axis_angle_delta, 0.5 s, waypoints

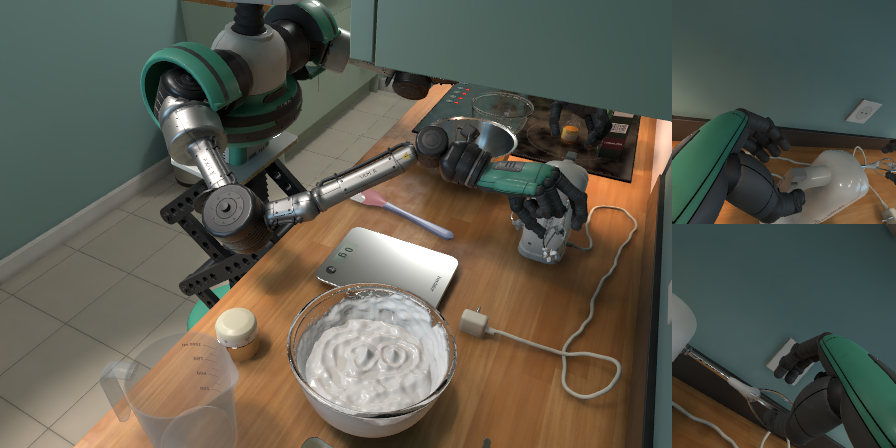R 742 -192 168, 65 -4 -76, 76 2 65, 37, tips 15 19 124, 24 70 125, 6 72 125, -10 41 63, -22 40 57. L 722 78 193, 5 -86 -50, -100 -5 0, 47, tips 15 -16 124, 21 -77 125, 4 -78 125, -12 -78 122, -28 -80 109. Base. Camera 737 -886 632, -38 70 -61, 88 47 0

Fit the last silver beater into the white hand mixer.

right position: -6.9 3.2 0.6; rotation: 0.05 0.99 -0.09 8.0; gripper: 2.4; thumb: 0.0 0.8 0.0; index: 0.0 -0.4 0.0; middle: 0.0 -0.6 0.0; ring: 0.0 -0.1 0.3; little: 0.1 -0.1 0.2
left position: 0.0 0.0 0.0; thumb: 0.0 0.0 0.0; index: 0.0 0.0 0.0; middle: 0.0 0.0 0.0; ring: 0.0 0.0 0.0; little: 0.0 0.0 0.0
base: 0.0 0.0 0.0
